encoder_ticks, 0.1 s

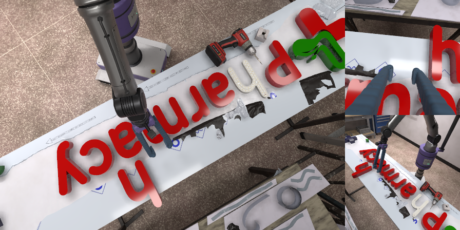R joints 58 36 98 11 26 -21, 508 -703 1043, 25 -24 -94, -72 -70 -1, 60. Torso joints 244. Camera 574 -728 2131, -5 17 -98, 96 27 0
2710,2458,3165,2173,2349,1807,60,244

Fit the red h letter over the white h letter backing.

2744,2484,3120,2181,2358,1771,60,244
